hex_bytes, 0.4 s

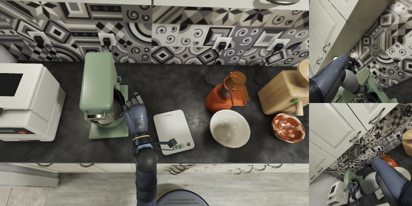R 312 297 76, -93 23 28, 32 15 94, 96, tips 15 -12 123, 21 106 124, 4 106 125, -13 107 122, -28 104 102. L -48 604 305, -25 52 81, 8 85 -52, 39, tips 15 -10 124, 15 -85 125, 6 -44 75, -10 -40 67, -21 -39 60. Camera 895, 3 89 45, 100 -4 0

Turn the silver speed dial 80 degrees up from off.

8007FF8008008008000008008008008008008008008008008008008008008008009717B7C4182E4817CCAB78078008008077FF8018007FF8057F47F87F77FB7FD809
